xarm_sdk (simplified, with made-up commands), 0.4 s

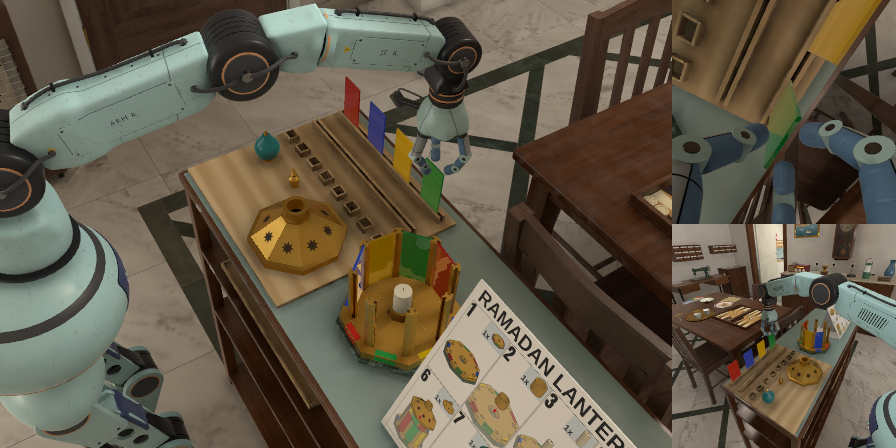R 677 -140 130, -1 0 -100, 100 0 0, 29, tips 0 -22 147, 19 11 147, -20 11 146. Base. Camera 29 -915 1052, 33 59 -74, 87 -50 -1
arm.set_servo_cartesian([677.0, -139.7, 129.5, -179.7, -0.2, 90.2])
arm.set_gripper_position(172)
arm.move_thumb(0.0, -22.1, 146.9)
arm.move_index(19.4, 11.3, 146.9)
arm.move_middle(-19.7, 11.2, 146.4)
base.move(0.0, 0.0, 0.0)

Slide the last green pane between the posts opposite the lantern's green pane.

arm.set_servo_cartesian([677.2, -139.2, 115.2, -179.8, -0.1, 90.2])
arm.set_gripper_position(102)
arm.move_thumb(0.0, -17.2, 146.9)
arm.move_index(15.5, 9.2, 147.0)
arm.move_middle(-15.8, 8.7, 146.5)
base.move(0.0, -0.2, 0.0)
